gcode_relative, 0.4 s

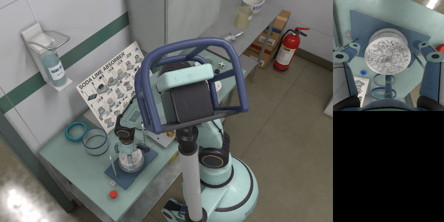R 292 158 83, 0 0 -100, 24 97 0, 118, tips 0 -67 147, 58 33 147, -59 34 147. Base. Camera -225 551 1283, 37 -47 -80, -78 -62 0

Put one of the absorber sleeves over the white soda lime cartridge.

G91 G1 X6.3 Y1.2 Z40.8 A0.0 B0.0 C0.0 S135.8
M100 (thumb) 0.0 -8.9 0.0
M100 (index) 7.8 5.0 0.0
M100 (middle) -7.6 4.5 -0.9
